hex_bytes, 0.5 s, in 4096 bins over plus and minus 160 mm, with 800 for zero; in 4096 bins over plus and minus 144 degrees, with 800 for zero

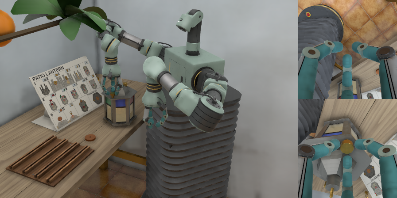R -174 656 1472, 0 100 0, -87 0 49, 30, tips 0 -23 147, 20 12 147, -20 11 147. L 26 646 1134, 0 100 0, -63 0 -77, 19, tips 0 18 146, 15 -9 146, -14 -9 147. Base. Camera 854, 1 43 90, 100 -1 0

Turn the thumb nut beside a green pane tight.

8007FE83A7FE800503DF880084A7F97B27D07F484E7D57F4800800800800800800DD4800800800800800800800800800800800800
